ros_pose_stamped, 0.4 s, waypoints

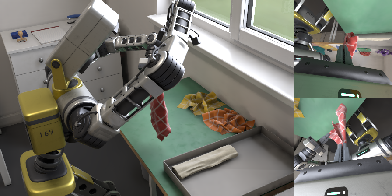R 367 -72 365, -30 26 -92, -65 -76 -1, 2. L 375 44 203, -43 -61 -66, 83 -56 -2, 2. Base. Camera -143 -1078 875, 35 79 -50, 90 -43 -5
right_pose: {position: {x: 0.3666, y: -0.0718, z: 0.3653}, orientation: {x: -0.920, y: 0.336, z: 0.189, w: 0.073}}
right_gripper: {position: 0.0020}
left_pose: {position: {x: 0.3752, y: 0.0438, z: 0.2027}, orientation: {x: 0.803, y: 0.430, z: -0.369, w: 0.185}}
left_gripper: {position: 0.0019}
base: {forward: 0.0000, left: 0.0000, turn_left: 0.000}

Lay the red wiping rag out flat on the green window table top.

right_pose: {position: {x: 0.4126, y: -0.0897, z: 0.3489}, orientation: {x: -0.853, y: 0.507, z: 0.079, w: 0.093}}
right_gripper: {position: 0.0037}
left_pose: {position: {x: 0.4172, y: 0.0867, z: 0.2438}, orientation: {x: 0.787, y: 0.567, z: -0.183, w: 0.159}}
left_gripper: {position: 0.0005}
